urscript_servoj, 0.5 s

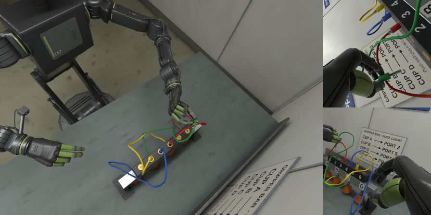R joints 118 87 -123 119 -93 6 -157, 502 -272 237, 47 53 -71, 78 14 61, 26, tips 15 26 125, 24 67 125, 7 67 125, -10 40 66, -21 39 59. L joints 78 32 -75 77 34 -12 -44, 739 84 276, 100 3 -6, -3 100 0, 7, tips 14 -34 125, 24 -57 126, 6 -56 125, -10 -43 56, -22 -41 51. Torso joints 420. Base. Camera 782 -275 919, -22 44 -87, 76 64 12
servoj([2.0522, 1.5191, -2.1436, 2.0720, -1.6297, 0.1028, -2.7424]) # right
rq_move(187) # right
set_thumb([0.015, 0.026, 0.125]) # right
set_index([0.024, 0.067, 0.125]) # right
set_middle([0.007, 0.067, 0.125]) # right
set_ring([-0.010, 0.040, 0.066]) # right
set_little([-0.021, 0.039, 0.059]) # right
servoj([1.3689, 0.5561, -1.3151, 1.3476, 0.6001, -0.2057, -0.7661]) # left
rq_move(235) # left
set_thumb([0.014, -0.034, 0.125]) # left
set_index([0.024, -0.057, 0.126]) # left
set_middle([0.006, -0.056, 0.125]) # left
set_ring([-0.010, -0.043, 0.056]) # left
set_little([-0.022, -0.041, 0.051]) # left
set_torso([0.420])
set_base([0.000, 0.000, 0.0000])

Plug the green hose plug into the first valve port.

servoj([2.0520, 1.5183, -2.1438, 2.0717, -1.6293, 0.1022, -2.7423]) # right
set_thumb([0.015, 0.026, 0.124]) # right
set_middle([0.007, 0.068, 0.125]) # right
servoj([1.3443, 0.5412, -1.3016, 1.3134, 0.5857, -0.1705, -0.7736]) # left
rq_move(255) # left
set_thumb([0.017, -0.057, 0.116]) # left
set_index([0.021, -0.044, 0.121]) # left
set_middle([0.005, -0.047, 0.120]) # left
set_little([-0.021, -0.041, 0.051]) # left
set_base([0.000, 0.000, -0.0001])
